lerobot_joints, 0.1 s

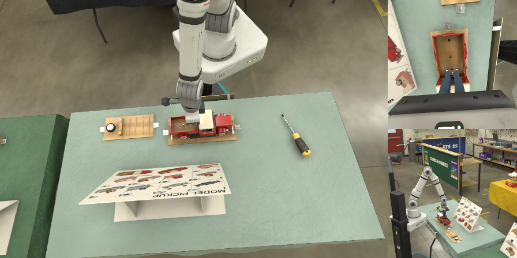R joints 46 22 138 -2 20 -110, 300 -253 100, 0 -1 -100, -91 42 0, 8. Torso joints 531. Base. Camera 658 -393 892, -37 14 -92, 48 88 -6
{"j1.pos": 46.1, "j2.pos": 21.9, "j3.pos": 137.9, "j4.pos": -1.7, "j5.pos": 19.8, "j6.pos": -109.6, "grip.pos": 8, "t1.pos": 531.0, "forward.pos": 0.0, "left.pos": 0.0, "turn_left.pos": 0.0}

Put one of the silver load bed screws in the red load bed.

{"j1.pos": 46.4, "j2.pos": 23.0, "j3.pos": 137.9, "j4.pos": -0.4, "j5.pos": 18.8, "j6.pos": -111.2, "grip.pos": 6, "t1.pos": 531.0, "forward.pos": 0.1, "left.pos": 0.0, "turn_left.pos": 0.0}
